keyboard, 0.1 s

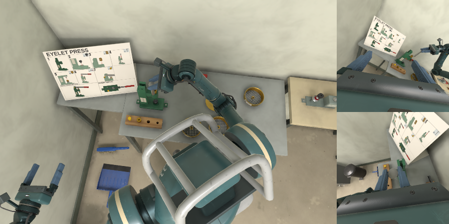R -64 875 421, -67 74 7, 11 1 99, 27. L -421 820 66, 13 30 95, 93 -36 -1, 110. Base. Camera 1999, 1 95 32, 100 -1 0

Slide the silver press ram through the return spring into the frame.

R> d1 r3 w9 x27
